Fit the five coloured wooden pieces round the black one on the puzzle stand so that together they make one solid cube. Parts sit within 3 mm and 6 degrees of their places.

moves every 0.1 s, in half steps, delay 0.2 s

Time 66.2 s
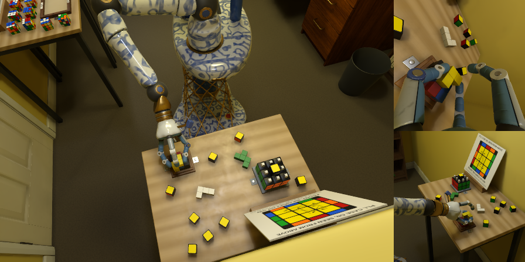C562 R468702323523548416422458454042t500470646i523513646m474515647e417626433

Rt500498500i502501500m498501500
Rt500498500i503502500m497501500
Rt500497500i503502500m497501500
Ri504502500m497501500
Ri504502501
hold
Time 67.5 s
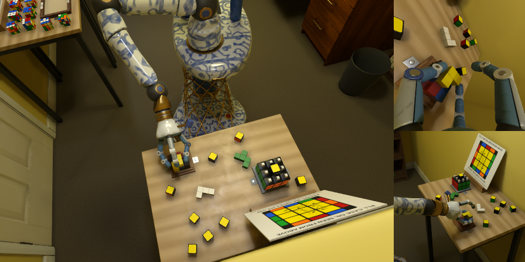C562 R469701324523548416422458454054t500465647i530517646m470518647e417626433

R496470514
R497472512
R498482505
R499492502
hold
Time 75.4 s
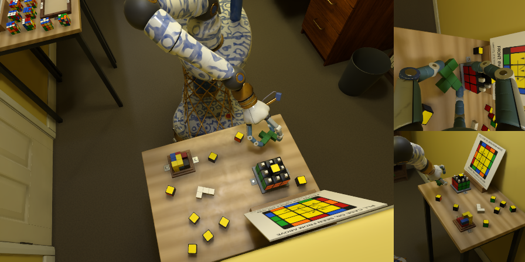C562 R551703344553571453469465412062t500459646i530517645m464522647e455610393

R499522502
R500514500
R500512500
R500510500
R498508499
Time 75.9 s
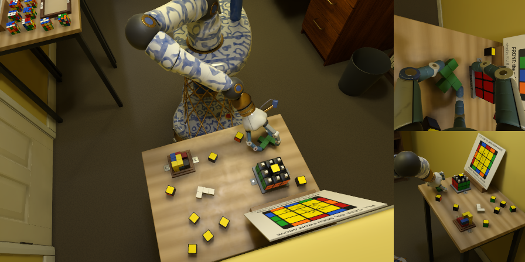C562 R552712345554571455470466411062t500459646i530517645m464522647e453620389

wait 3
Rt500502500m501497500
Rt500501500m500500501
R501500498t500499500i501501500m499500500
Rt500498500i502501500m499501500
Rt500497500i503502500m498500499
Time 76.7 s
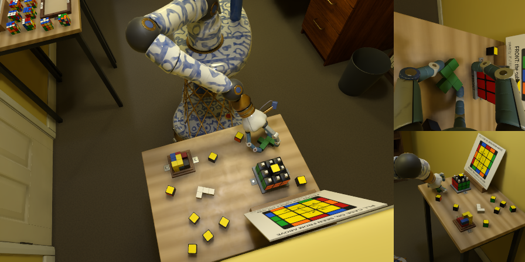C562 R551714344554571455470466411063t500459646i530517645m464523647e453622388

Rt500497500i503502500m497501500
Rt500495500i508505501m495502500
Ri508504501m496501500
Ri507504501
hold
hold
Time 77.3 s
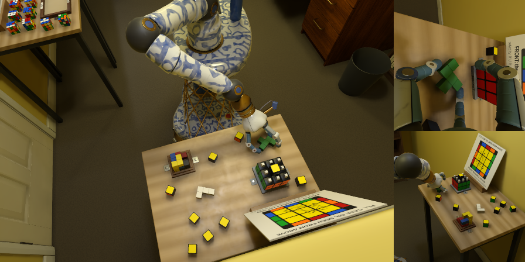C562 R552714344554571455470466411076t500453646i538522646m460524647e453622388

hold
R499496502
R497490503
R493482506
R492476507
R492470507
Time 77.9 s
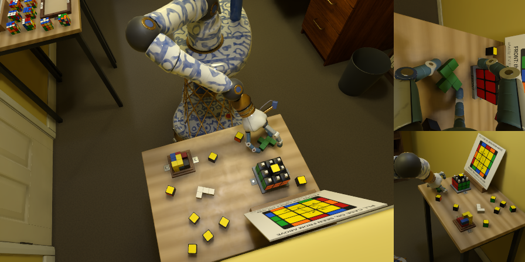C562 R551713345554571455470466411080t500452646i541524647m459524647e453621388

R493468506
R496474505
hold
hold
hold
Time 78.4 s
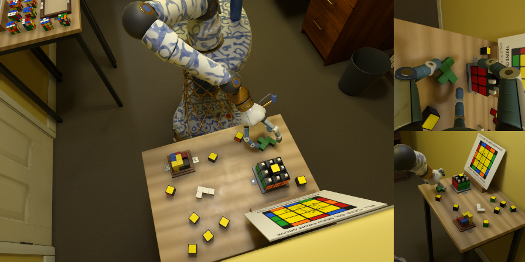C562 R549706346554571455470466411080t500452646i541524647m459524647e453613393

R500496500504508502500t500506500i495497500m505497500
R502494501509520504500t500511500i491495500m509494500
R507494503516534507500t500508499i490494498m510494498e550466492
R511496505520544509500t500501500i499499500m501499500
R512496503517550510500t500502500i498499500m502499500
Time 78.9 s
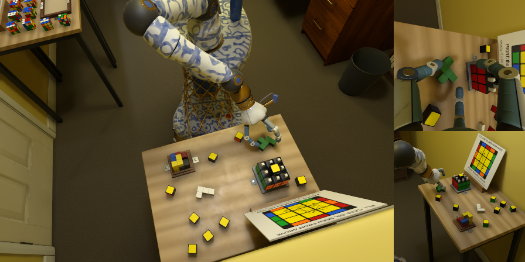C562 R549705346550573454465468412070t500457647i538522647m462522647e456610393

R512496503515554511500t500509499i489494498m511494498
R513498506513558510500t500522494i473485490m527485490
R513498506509560509500t500502500i498499500m502499500e578498478
R513498506504560511500t500493502i509505503m491505503e577508475
R512500503500558509500
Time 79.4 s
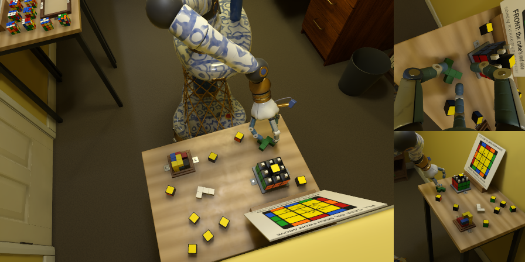C562 R551705347521584449431476432039t500470645i523513644m477514644e474603389

R514502504494558508500
R514502504490558509500
R513504506487558510500
R511506505483558508500e585534486
R510508502480554506500
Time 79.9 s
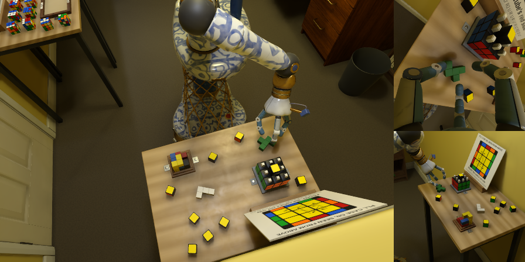C562 R553705348487583446408470476057t500464647i531518647m469518647e495606384

R510510502479548508500
R508512501482536507500
R504512500487522505500
R500508500493510501500
hold
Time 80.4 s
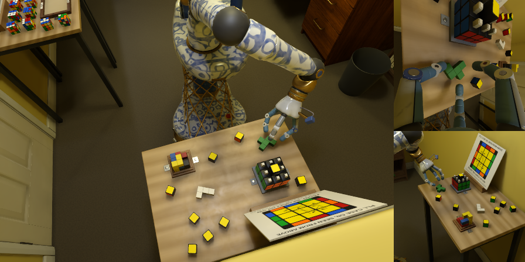C562 R555707349457573446410464524057t500463647i532518647m468518647e515615382

hold
R498510499
R497520497
R495526496
R494526493
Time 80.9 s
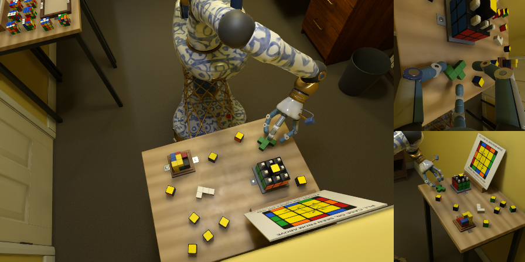C562 R555709349455571446411465529057t500463647i532518647m468518647e518617382

R494522493500500500500
R495516496
R498508499
hold
Rt500503500i497499500m502499500
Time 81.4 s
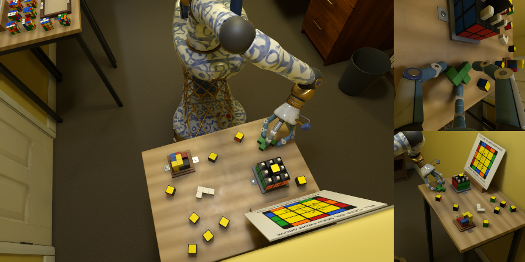C562 R554715347454571446411465529057t500463647i532518647m468518647e518620380

Rt500505500i496497500m504497500
Ri496497500
Rt500505500i496497500m504498500
Rt500504500i496498500m504498500
Rt500501500i498499500m502499500
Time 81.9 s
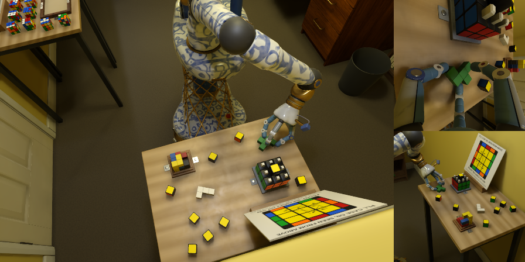C562 R554716347454571446411465529048t500468646i528516647m472516647e518621380

hold
hold
R500490500t500502499i499500499m502498499
R500480500
R499474502496500505500i499500500
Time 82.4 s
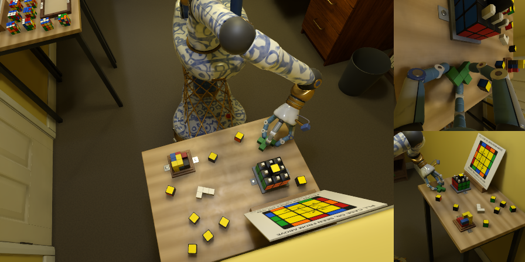C562 R554715347454571446411465529045t500469647i525514647m473516647e518621380

R501474503491500509500e513496506
R503476503485500513500t500501500
R505478504481502518500
R505476504476502520500
R505476504474500523500e559502524
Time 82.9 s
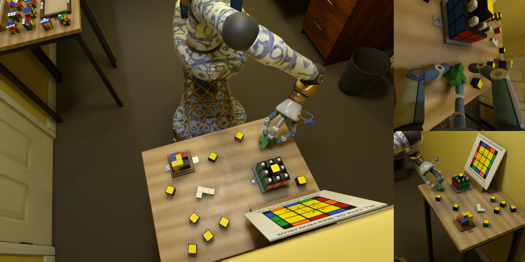C562 R554709348450563441413461532044t500470646i525514646m473516646e520619382

R504476506474500523500e565498531
R506476507475500522500e565498536
R505480504478500519500e557498534
R503484503482500516500e548500530
R503488503486500511500e537500525
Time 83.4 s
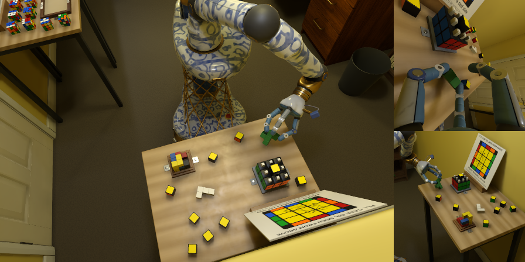C562 R555702348440538430422454541044t500470647i524514646m473516646e535619388

R501490503490500509500e529502519
Re515500511
hold
R500500500
hold
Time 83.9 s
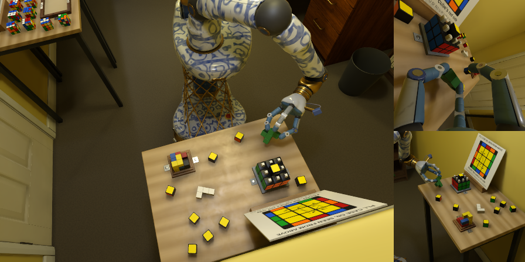C562 R555700349437526426426452546044t500470647i524514646m473516646e544619394

R500496500t500503499i498499499m502497499
R495484498500502500500t500505499i497498499m504496499e500482509
R486468496503504499500i497498499e496462518
R468454492506508496500e475444513
R447446487509512491500
R422448478512518488500m505495498
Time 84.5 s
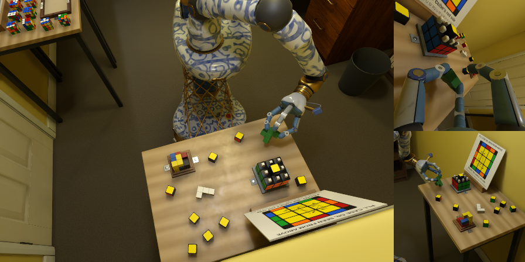C562 R554696348437527427426451547041t500471646i522513646m474516647e544615396

R408454474513520486500
R401460471513522486500
R399466472513522486500
R397474471513522486500
R397478471511522485500
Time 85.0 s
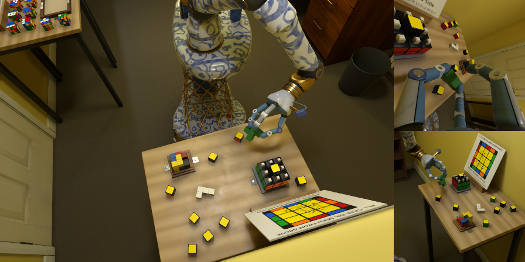C562 R534685343430541441428454553040t500471647i521512645m474515646e526598397

R394482472512522483500
R394486472510520483500
R393490470510520483500e429482508
R393492470510520483500e430490504
R393496470508522482500
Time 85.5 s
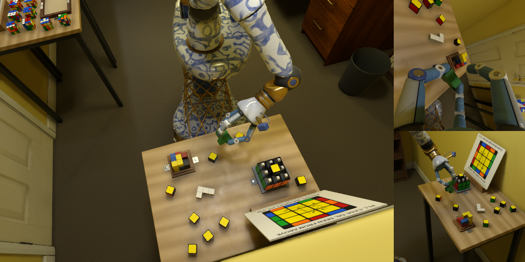C562 R507680336427556460433458561040t500471647i521512645m474515646e507588399

R396502473506520483500
R408510476505518485500
R422518478506516487500
R447522485504510491500
R469522491501506494500
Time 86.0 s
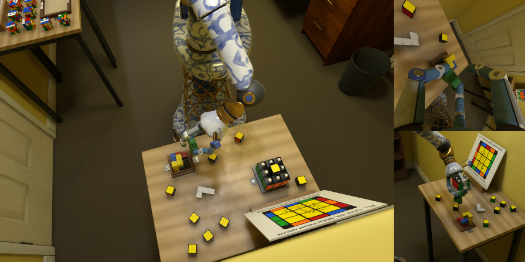C562 R480680329431569478439463570040t500471647i521512645m474515646e491587399

R488514497m503495499
hold
hold
hold
R503506503503498499500
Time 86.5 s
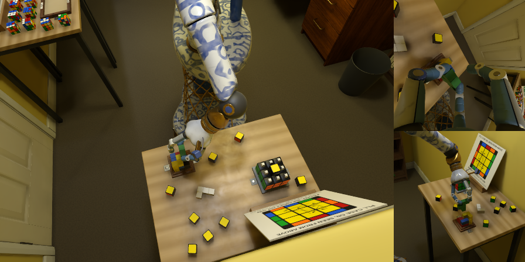C562 R472685326434573483442464573040t500471647i521512645m474515647e487590397

R504514506503498497500
R504514506
R501510503
R500508500
R500508500
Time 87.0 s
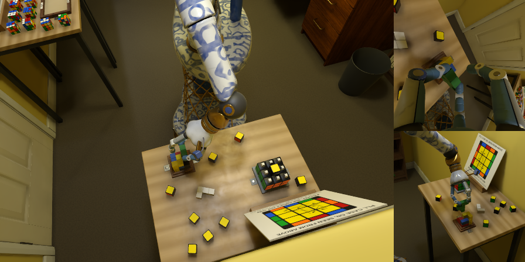C562 R473687327435574483441464572040t500471647i521512645m473515647e486590396

R500512500
R499514502
R499514502
R501514503
R501512503
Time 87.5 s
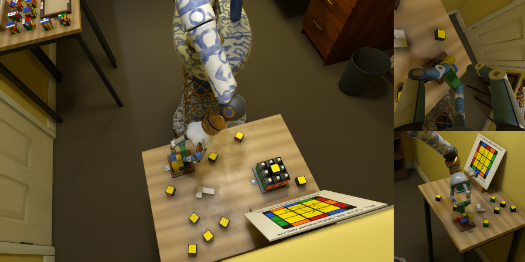C562 R473690327435574483441464572040t500471647i521512645m473515647e486592395

R499510502
R500508500
R500508500
R501510498
R501512498498500499500
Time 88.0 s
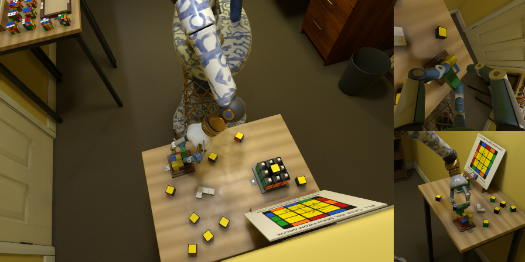C562 R473693328435574483441464572040t500471647i521512645m473515647e487593394

R502514496496500498500
R501514498
R501510498
hold
hold
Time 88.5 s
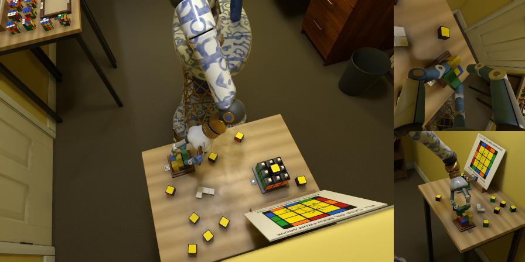C562 R473696327436574482440466572040t500471647i521512645m473515647e487595392

hold
R497500501
R498504499
R498506499498498499500
R499506497
R498508499501500503500
